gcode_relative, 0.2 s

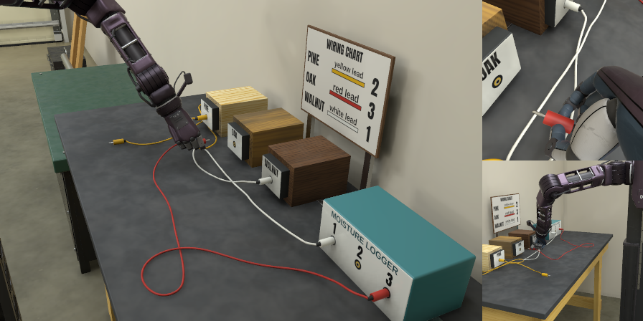R 64 -610 53, 27 -46 -85, -96 -6 -27, 3, tips 15 27 90, 15 47 92, 5 38 53, -9 36 47, -18 35 43. Base. Camera -967 -229 586, 80 -39 -46, -43 -90 2

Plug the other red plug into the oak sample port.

G91 G1 X-6.6 Y-16.1 Z-5.2 A0.4 B-0.8 C-3.4 S0.0
